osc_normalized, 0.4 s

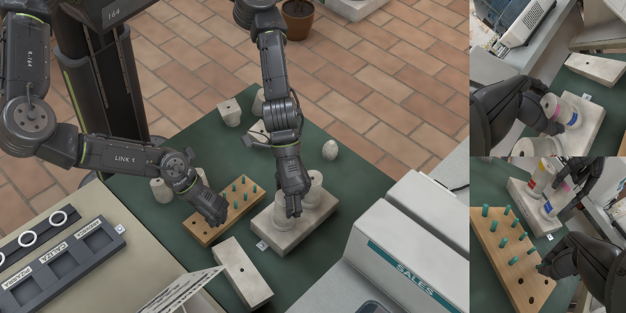R 538 -180 48, 0 0 -100, 95 32 0, 0, tips 13 28 105, 14 44 105, 6 37 57, -8 33 51, -17 33 46. L 659 -77 126, 0 1 -100, -86 52 0, 61, tips 13 -2 105, 20 -76 105, 5 -76 106, -8 -34 52, -18 -33 48. Base. Camera 998 -637 1067, -42 48 -77, 76 66 0

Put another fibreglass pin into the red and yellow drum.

[0.073, 0.105, 0.289, 0.009, -0.012, -0.001, 1.00, 0.000, 0.000, 0.000, 0.000, 0.000, 0.000, 0.000, 0.001, -0.023, 0.001, 0.005, -0.019, -0.004, 0.007, -0.013, -0.113, 0.114, 0.244, -0.014, 0.019, -0.012, -0.52, 0.000, 0.000, 0.000, 0.000, 0.000, 0.000, 0.000, 0.000, 0.000, -0.006, -0.004, 0.010, 0.004, 0.002, 0.007, 0.000, 0.000, 0.000]
